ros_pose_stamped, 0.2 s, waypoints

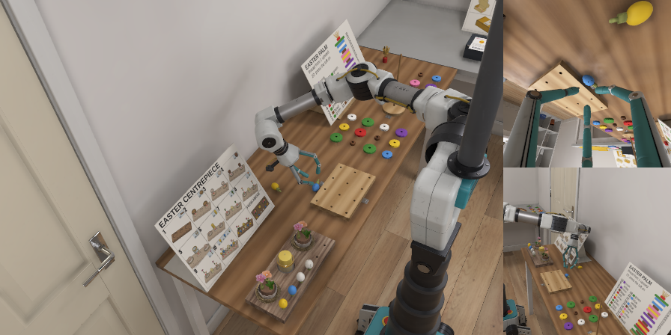R 508 -213 78, -35 -38 -86, 46 -87 19, 39, tips 0 -26 199, 22 13 200, -23 13 199. Base. Camera -116 863 1388, 46 -54 -70, -82 -56 -10
pose: {position: {x: 0.5076, y: -0.2131, z: 0.0784}, orientation: {x: 0.941, y: 0.207, z: -0.222, w: 0.152}}
gripper: {position: 0.0390}
thumb: {thumb_x: 0.0000, thumb_y: -0.0260, thumb_z: 0.1994}
index: {index_x: 0.0221, index_y: 0.0127, index_z: 0.1997}
middle: {middle_x: -0.0227, middle_y: 0.0132, middle_z: 0.1993}
base: {forward: 0.0000, left: 0.0000, turn_left: 0.000}

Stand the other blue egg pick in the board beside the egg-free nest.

pose: {position: {x: 0.5038, y: -0.2183, z: 0.0676}, orientation: {x: 0.940, y: 0.209, z: -0.221, w: 0.156}}
gripper: {position: 0.0383}
thumb: {thumb_x: 0.0000, thumb_y: -0.0253, thumb_z: 0.1989}
index: {index_x: 0.0217, index_y: 0.0122, index_z: 0.1992}
middle: {middle_x: -0.0224, middle_y: 0.0132, middle_z: 0.1994}
base: {forward: 0.0001, left: 0.0005, turn_left: 0.000}
